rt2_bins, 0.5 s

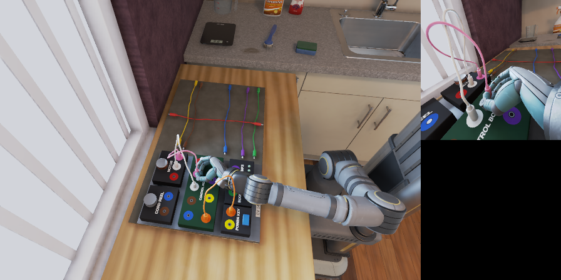R 538 139 952, 83 12 -55, 18 -98 5, 0, tips 18 28 91, 15 47 92, 4 29 85. Base. Camera 436 521 1623, 9 -61 -79, -99 -14 -1

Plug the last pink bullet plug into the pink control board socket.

0 116 126 139 128 128 128 230 127 121 129 127 136 129 128 128 120 128 128 128
